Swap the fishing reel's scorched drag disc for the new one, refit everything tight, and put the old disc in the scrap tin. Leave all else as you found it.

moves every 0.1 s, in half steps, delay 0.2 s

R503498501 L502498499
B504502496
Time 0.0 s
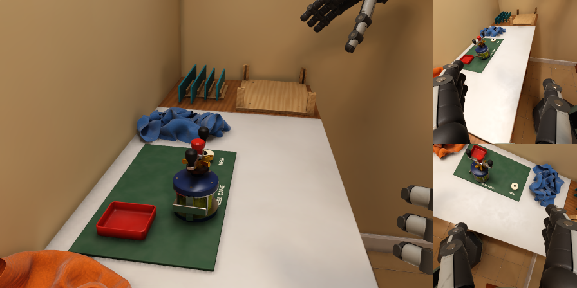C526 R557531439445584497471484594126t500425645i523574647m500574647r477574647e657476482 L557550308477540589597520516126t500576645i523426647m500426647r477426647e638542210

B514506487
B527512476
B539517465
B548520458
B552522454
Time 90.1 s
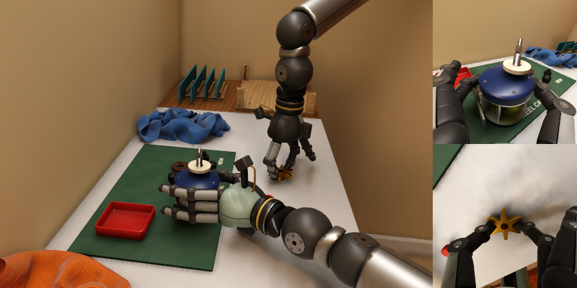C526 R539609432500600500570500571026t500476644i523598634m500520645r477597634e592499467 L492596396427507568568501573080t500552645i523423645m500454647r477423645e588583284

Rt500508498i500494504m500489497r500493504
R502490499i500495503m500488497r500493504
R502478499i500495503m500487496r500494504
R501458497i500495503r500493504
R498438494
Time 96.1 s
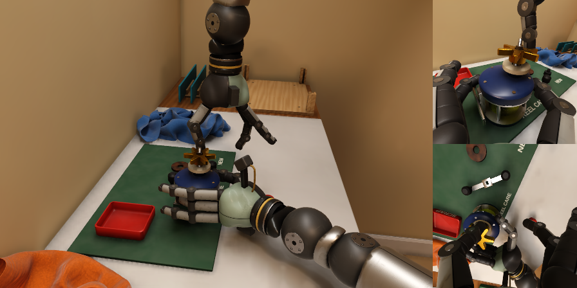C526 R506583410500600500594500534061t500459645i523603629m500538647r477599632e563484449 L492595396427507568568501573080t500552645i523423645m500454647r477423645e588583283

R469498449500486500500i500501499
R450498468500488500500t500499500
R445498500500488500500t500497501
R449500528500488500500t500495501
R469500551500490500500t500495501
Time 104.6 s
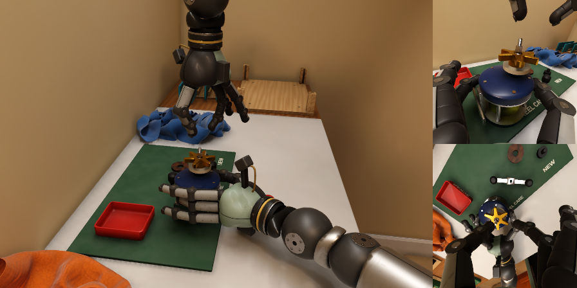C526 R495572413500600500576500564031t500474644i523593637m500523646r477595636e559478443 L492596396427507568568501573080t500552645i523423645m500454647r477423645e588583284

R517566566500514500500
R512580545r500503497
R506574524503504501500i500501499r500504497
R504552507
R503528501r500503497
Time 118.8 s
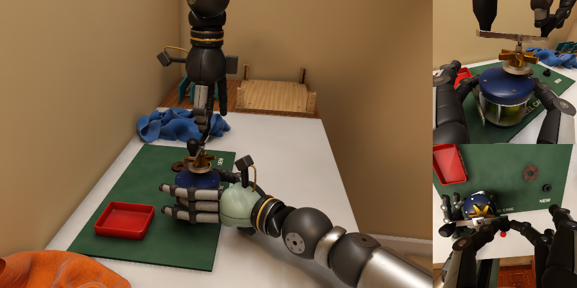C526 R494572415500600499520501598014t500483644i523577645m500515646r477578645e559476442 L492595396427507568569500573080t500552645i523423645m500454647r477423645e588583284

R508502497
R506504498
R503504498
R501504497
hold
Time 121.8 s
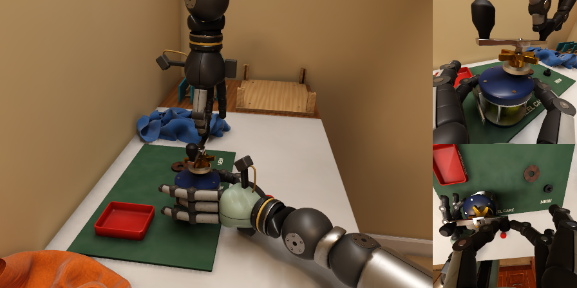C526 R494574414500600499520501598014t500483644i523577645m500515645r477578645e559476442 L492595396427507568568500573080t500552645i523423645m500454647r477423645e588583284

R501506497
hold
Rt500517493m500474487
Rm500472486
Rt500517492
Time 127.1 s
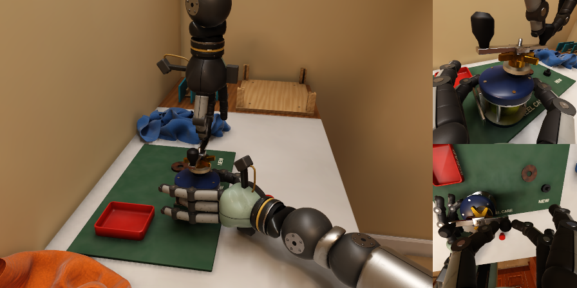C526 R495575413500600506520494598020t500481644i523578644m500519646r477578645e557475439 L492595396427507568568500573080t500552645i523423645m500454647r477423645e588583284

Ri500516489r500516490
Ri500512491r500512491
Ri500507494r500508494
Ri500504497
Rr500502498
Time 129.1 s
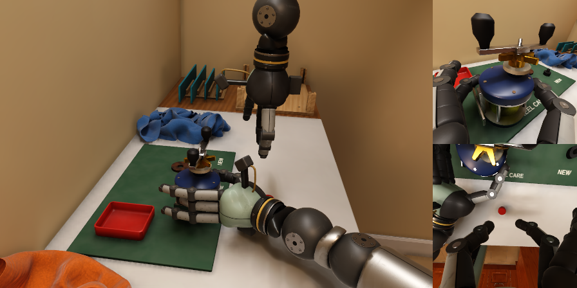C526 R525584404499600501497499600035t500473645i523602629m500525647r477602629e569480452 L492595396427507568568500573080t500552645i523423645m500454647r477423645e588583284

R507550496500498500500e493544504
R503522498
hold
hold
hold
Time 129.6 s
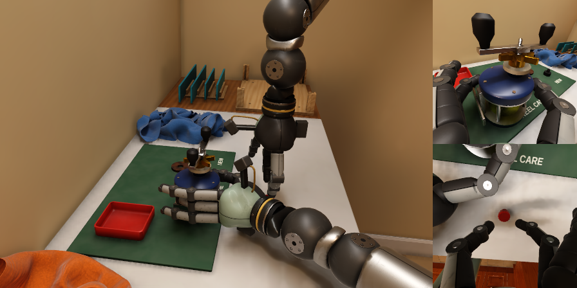C526 R528599403500600500494500600035t500473645i523602629m500525647r477602629e567490453 L492595396427507568568500573080t500552645i523423645m500454647r477423645e588583284

hold
R501508497
R499520496
R499528496
R499530496t500502500m500498500
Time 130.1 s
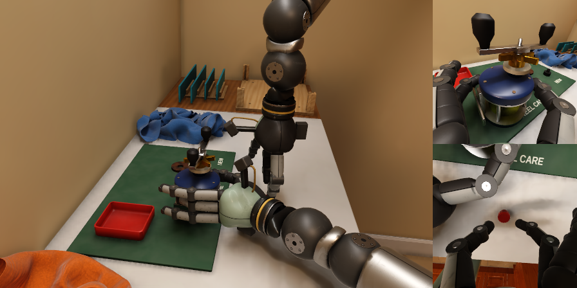C526 R528601403500600500494500600035t500473645i523602629m500525647r477602629e566491453 L492595396427507568568500573080t500552645i523423645m500454647r477423645e588583284

R501526497t500505500m500495500
R502520499m500495500
R502512496t500505500m500495500e497514499
Rt500505500m500495500e500512500 Le498496504
R502498499t500505500m500496500
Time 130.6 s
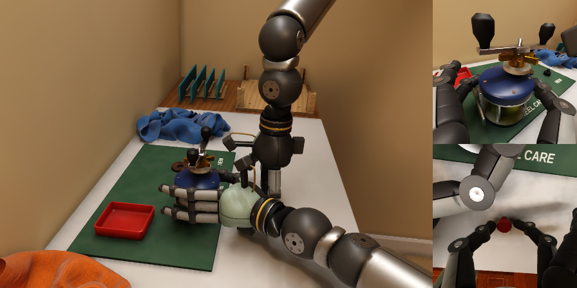C526 R527608403500600500494500600026t500477645i523602629m500521647r477602629e564495452 L492595396427507568568500573080t500552645i523423645m500454647r477423645e588583284

Rt500507498i500499501m500489496r500498502
Rt500514495i500497503m500477490r500495504
Rt500518492i500494505m500470485r500494505
Ri500494505m500473487r500494505
Rt500518492i500494505m500472487r500494505
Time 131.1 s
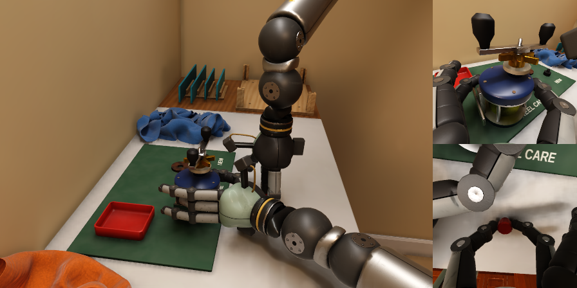C526 R527608403500600500494500600019t500480645i523600631m500517646r477599632e565495452 L492595396427507568568500573080t500552645i523423645m500454647r477423645e588583284

R501490497i500494505r500493505
R501478497t500519492i500493505m500471486r500493504
R501458497i500493504r500493504
R502436499i500493504r500493504
R496412498500498500500i500493504r500493504
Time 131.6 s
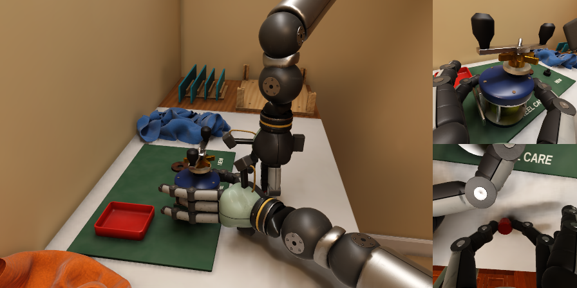C526 R527604403500600500494500600019t500481644i523590639m500518646r477589639e566493453 L492595396427507568568500573080t500552645i523423645m500454647r477423645e588583284

R490394495502494499500i500493504r500493504
R475386495502490499500i500493504r500493503e503442491
R456390495500484500500e497436481
R435412495499476498500i500496502r500497502e480434463
R416442495502470499500e461448447
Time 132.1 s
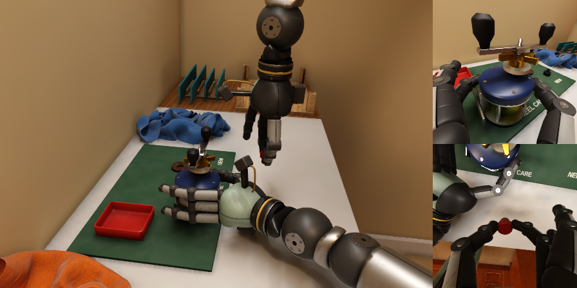C526 R521576403499600500487500599019t500481644i523581644m500518646r477579644e569479452 L492595396427507568568500573080t500552645i523423645m500454647r477423645e588583284

R403472494502464499500e447474441
R395492492500462500500e441492436 Lm500556478
R412506493501468502500
R446514494501480502500
R475514498501490502500
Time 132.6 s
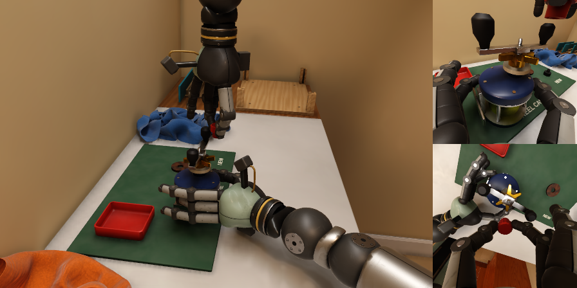C526 R495570402501600500457500590019t500481644i523579645m500518646r477578645e556472437 L492595396427507568568500573080t500552645i523423645m500455647r477423645e588583284

R493506500501496502500
hold
hold
hold
R502504496
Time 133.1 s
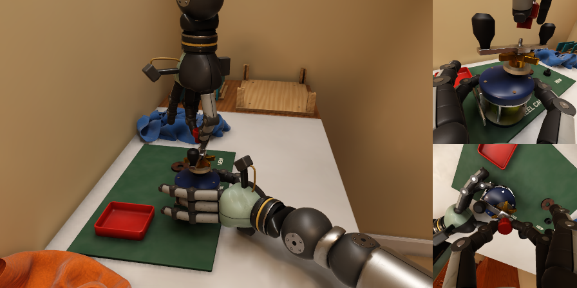C526 R492572402500600500452500588019t500481644i523579645m500518646r477578645e553473434 L492595396427507568568500573080t500552645i523423645m500455647r477423645e588583284

R504510495498500501500
R502512496
R502510496
R502510496
R502510496
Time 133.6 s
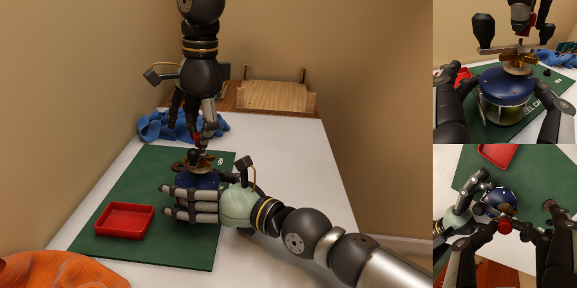C526 R492574401500600499452500588019t500481644i523579645m500518646r477578645e553474435 L492595396427507568568500573080t500552645i523423645m500455647r477423645e588583284

hold
R502500499
hold
hold
R502498499500528500500
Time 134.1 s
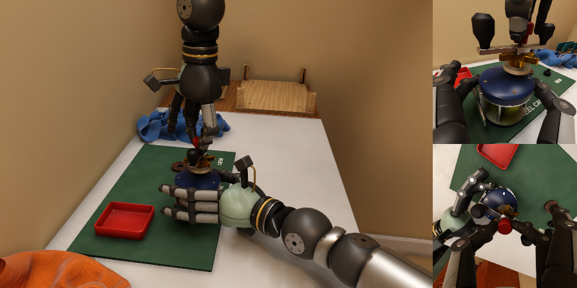C526 R492576401500600499452500588019t500481644i523579645m500517646r477578645e553475434 L492595396427507568568500573080t500552645i523423645m500455647r477423645e588583284

R502498499500558500500
R503498498500586500500
R503498498499604498500
R503498498499614498500
R502498496499614498500e496504498
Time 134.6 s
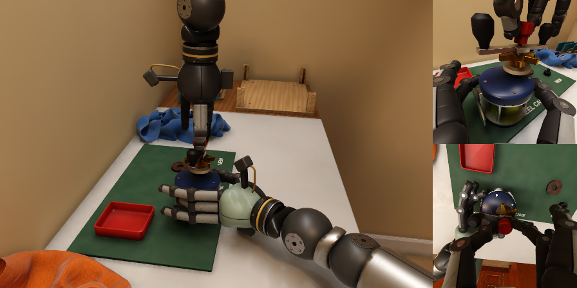C526 R492576401500600500511500599019t500481644i523579645m500518646r477578645e553479436 L492595396427507568568500573080t500552645i523423645m500455647r477423645e588583283

R504498495500616500500
R504498495500614500500e498500497
R502500496499614498500e498502497
R502500496499616498500e497498495
R502500496500614500500e498500497 Lt500459493
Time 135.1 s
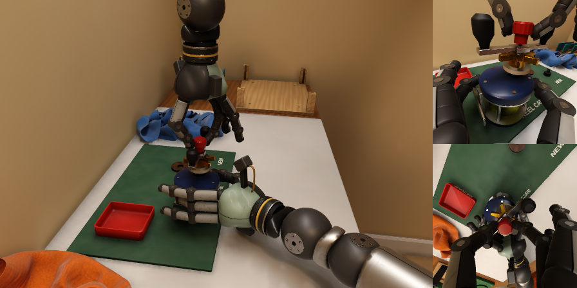C526 R492576402500600500593500537019t500481644i523579645m500518646r477578645e553480436 L492595396427507568568500573080t500552645i523423645m500455647r477423645e588583284

R501500494500616500500e500502500
R501498494498614501500e499500498
R501500494498616501500
R499500496500614500500e494506494
R499498496499614498500e497498495
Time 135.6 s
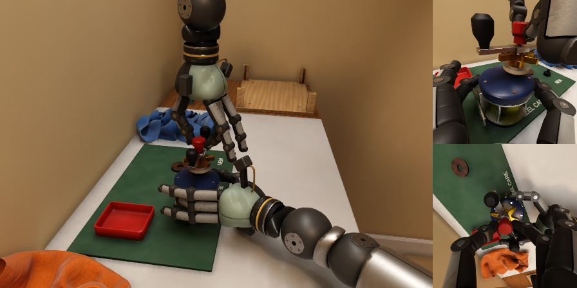C526 R492576402500600500576500434019t500481644i523579645m500518646r477578645e553480437 L492595396427507568568500573080t500552645i523423645m500455647r477423645e588583284

R498498494500614500500e496496493
R498500497500616500500e495506496
R499500498498616501500e499500498
R499500498498614501500
R501500497500616500500e495506496
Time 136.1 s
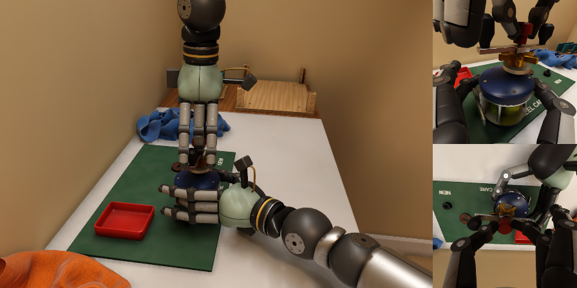C526 R492576401500600500478500402019t500481644i523579645m500518646r477578645e553480437 L492595396427507568568499573080t500552645i523423645m500455646r477423645e588583284

R499500498499614498500e497498495
R499500498500614500500e498500497
R500500500500616500500e499500498
R502500499500616500500
R502500499500610500500t500514494m500477490e497518502
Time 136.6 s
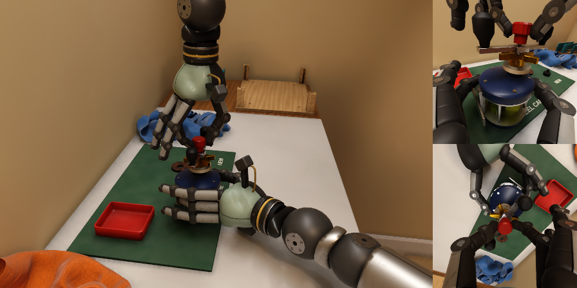C526 R492576401500600500403500474019t500481644i523579645m500518646r477578645e553480436 L492595396427507568569500573080t500552645i523423645m500455646r477423645e588583284

R502500499498596501500t500505499m500492498
R501500502500574500500t500499500m500500501
R503500501500540500500m500501500
Rt500499500
Rm500500499
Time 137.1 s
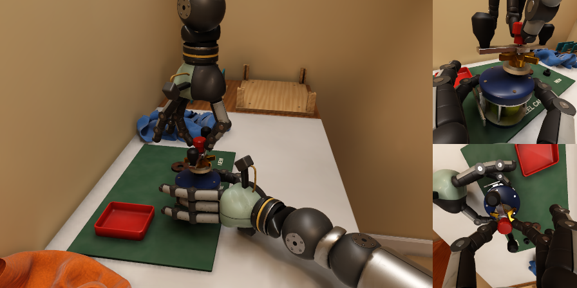C526 R492576401500600500412500548023t500479645i523579645m500519647r477578645e553484438 L492595396427507568569500573080t500552645i523423645m500455646r477423645e588583284

R502496499500498500500t500498499m500502499e498488494
R502482499500494500500t500494500i500508496m500506500r500508496e499476491
R501468497500482500500t500493500i500514492m500507500r500514492e503462491
R502472496500446500500i500517490m500505500r500517489
R502484496501412502500t500498500i500513491m500502500r500516489
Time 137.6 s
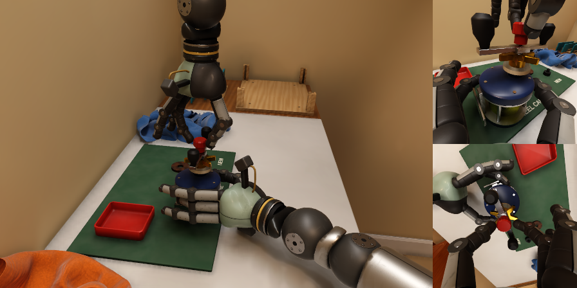C526 R492573402500600500410500543032t500474645i523585642m500524646r477584642e553479437 L492596396427507568569500573080t500553645i523423645m500455646r477423645e588583284

R502494496501396502500i500511492r500512491e498482489
R502498496503392501500i500505496
R502498496503388501500i500507494r500504497
R503498498500390500500i500504496
R502496499500388500500i500503497r500501499
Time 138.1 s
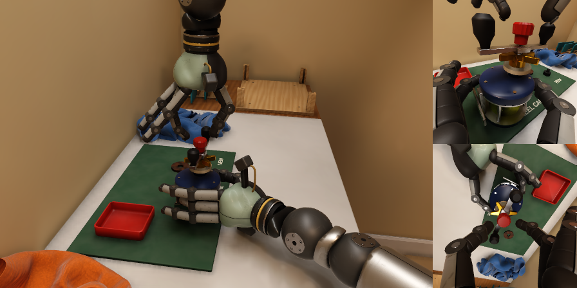C526 R492572401500600500412500452036t500472645i523600632m500526646r477601630e554473435 L492595396427507568569500573080t500553645i523423645m500455646r477423645e588583284

R502498499501390502500
R502498496501390502500r500502498
R502498496501388502500e497500495
R502498496503390501500
R502498499503390501500e496506498
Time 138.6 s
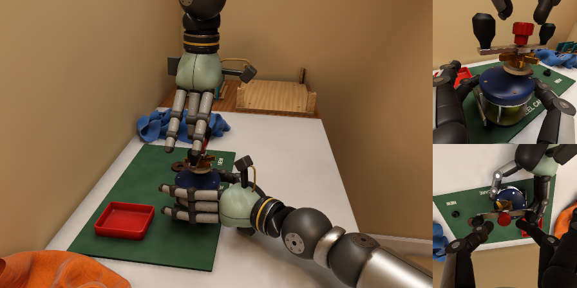C526 R492571401499600500499500400036t500472645i523603629m500526646r477601631e554470434 L492595396427507568568500573080t500553645i523423645m500455646r477423645e588583284

R501496497500390500500
R502500499500392500500e497504499
R503498498501390502500e497504499
R503498498501388502500e497506499
R502498496501390502500
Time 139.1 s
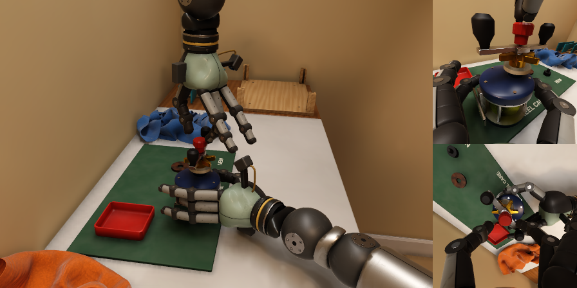C526 R492572401500600499586500449036t500472645i523603629m500526646r477601631e554470434 L492595396427507568568500573080t500553645i523423645m500455646r477423645e588583284

R502498496503388501500e496504498
R502496496503390501500
R502498499500390500500e497506499
R502498499501390502500
R503500498501390502500e497506499
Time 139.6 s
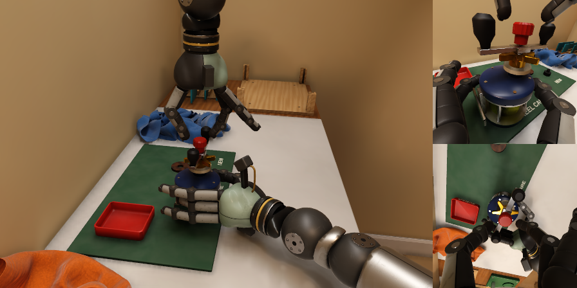C526 R492571401500600500587500549036t500472645i523603629m500526646r477601631e554471433 L492595396427507568568500573080t500553645i523423645m500455646r477423645e588583284

R502496496501388502500
R502498496500390500500e496504498
R502498496501392502500
R502504499501398502500t500501500m500499500r500502498
R502514499501426502500t500504500m500495500
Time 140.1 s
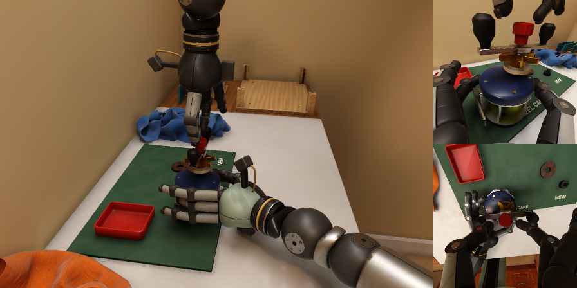C526 R492572401500600499502501600036t500472645i523603629m500526646r477601631e554470433 L492595396427507568568500573080t500553645i523423645m500455646r477423645e588583284

R502522496502460499500t500508500m500496500
R502516496502484499500t500504500m500496500r500502498
Rt500504500m500496500
R503500498t500504500m500496500
Rm500496500
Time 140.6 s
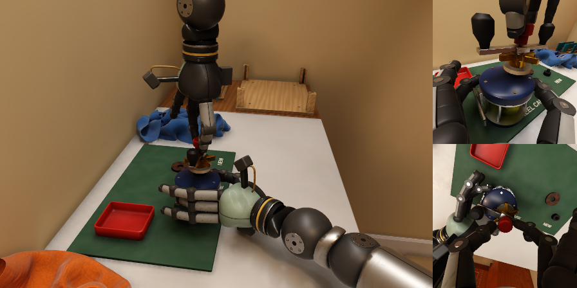C526 R492575401500600500465500594026t500477645i523603629m500521646r477600631e553470432 L492595396427507568568500573080t500553645i523423645m500455646r477423645e588583284

Rt500501500m500499500r500502498
R501498497500510500500t500508497i500497503m500485495r500500499
R501498497500534500500t500516493i500494505m500473488r500498502
R502498496498562501500t500521491m500467483r500495504e498532516
R503498498498588501500i500494505r500494504
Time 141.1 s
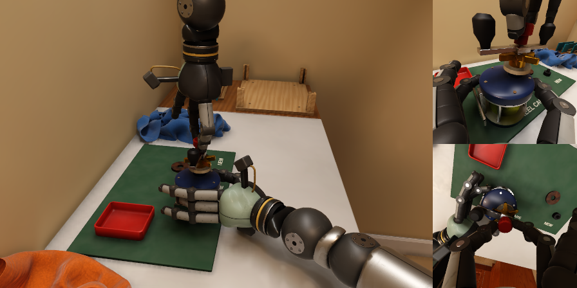C526 R492576401500600500476500597020t500480644i523601631m500518646r477598633e553471432 L492595396427507568568500573080t500553645i523423645m500455646r477423645e588583284

R503498498500606500500t500522491i500494505m500468484r500494504
R503498498499610498500i500493505r500493504
R502498496499612498500i500493505r500493504e497516502
R502498496500614500500r500493504
R502498496500614500500i500494503r500493504e496516501
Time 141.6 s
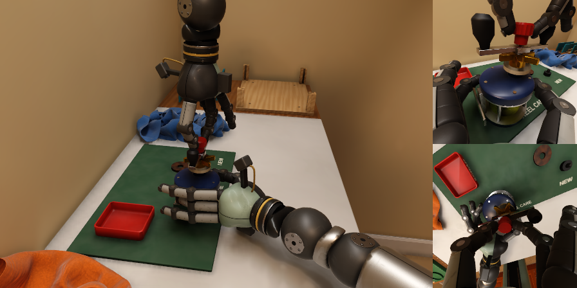C526 R492576402500600500565500576019t500481644i523591639m500518646r477589639e553478436 L492595396427507568568500573080t500553645i523423645m500455646r477423645e588583284

R502498496499614498500r500493504e496508498
R503498498499612498500e497498495
R502498496500610500500i500494503r500495502
R502498496500612500500e498500497
R502498496500612500500i500494503m500467483
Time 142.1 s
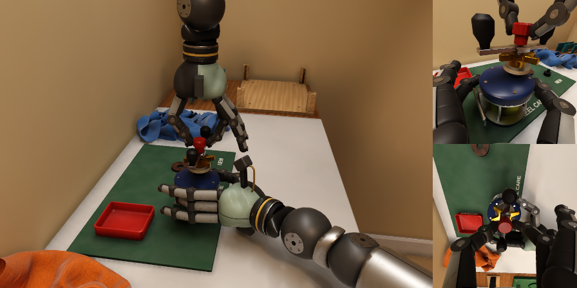C526 R492576402500600500598500479019t500481644i523584642m500518646r477580644e553480437 L492595396427507568568500573080t500553645i523423645m500455646r477423645e588583284

R502498496500614500500e497498495
R501498497498612501500e498498497
R499498496498612501500e498500497
R501498497499612498500e498500497
R501498497499614498500
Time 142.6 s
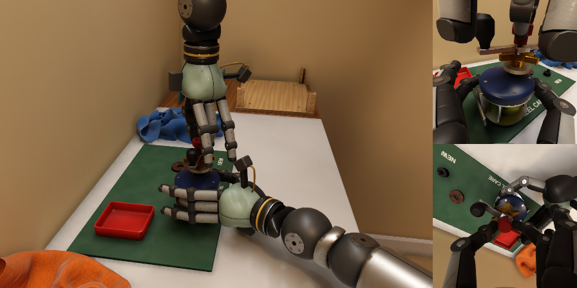C526 R492576402500600500530500405019t500481644i523578645m500518646r477578645e553479437 L492595396427507568568500573080t500553645i523423645m500455646r477423645e588583284

R501498497500614500500e495504496
R501498497500612500500
R501498497498612501500e497498495
R502498499498612501500
R502498499500612500500e498498497
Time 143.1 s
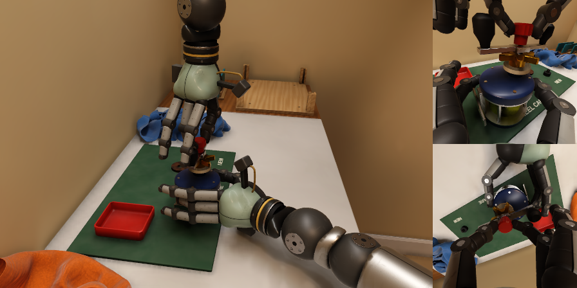C526 R492576401500600500431500428019t500481644i523578645m500518646r477578645e553480437 L492595396427507568568500573080t500553645i523423645m500455646r477423645e588583284

R502498499499612498500e497498495
R501498497499612498500
R502498499500606500500t500513495m500479491
R502498499498586501500t500502499m500496499e499510503
R502498499498560501500t500499500m500501500
